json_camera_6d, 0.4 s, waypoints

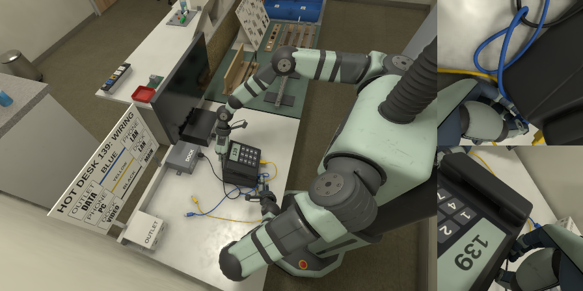R 29 38 965, 9 44 89, -25 88 -41, 18, tips 14 30 103, 17 57 106, 4 64 105, -8 28 56. L 194 146 959, 4 -85 52, -7 -52 -85, 8, tips 13 -31 106, 20 -52 105, 3 -52 107, -8 -28 56. Base. Camera 942, -10 -54 -84
{"right": {"position": [0.029, 0.038, 0.965], "rotation": [0.963, 0.189, -0.195, -0.254, 0.878, -0.406], "gripper": 0.018, "thumb": [0.014, 0.030, 0.103], "index": [0.017, 0.057, 0.106], "middle": [0.004, 0.064, 0.105], "ring": [-0.008, 0.028, 0.056]}, "left": {"position": [0.194, 0.146, 0.959], "rotation": [-0.997, 0.006, 0.079, -0.071, -0.523, -0.849], "gripper": 0.008, "thumb": [0.013, -0.031, 0.106], "index": [0.020, -0.052, 0.105], "middle": [0.003, -0.052, 0.107], "ring": [-0.008, -0.028, 0.056]}, "base": [0.000, 0.000, 0.000]}

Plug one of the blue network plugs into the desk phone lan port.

{"right": {"position": [0.026, 0.038, 0.965], "rotation": [0.964, 0.187, -0.190, -0.251, 0.878, -0.407], "gripper": 0.023, "thumb": [0.013, 0.026, 0.105], "index": [0.016, 0.057, 0.106], "middle": [0.004, 0.064, 0.106], "ring": [-0.008, 0.027, 0.056]}, "left": {"position": [0.199, 0.144, 0.958], "rotation": [-0.998, 0.008, 0.065, -0.060, -0.522, -0.851], "gripper": 0.000, "thumb": [0.014, -0.050, 0.099], "index": [0.018, -0.040, 0.101], "middle": [0.004, -0.045, 0.105], "ring": [-0.008, -0.027, 0.056]}, "base": [0.000, 0.000, 0.000]}
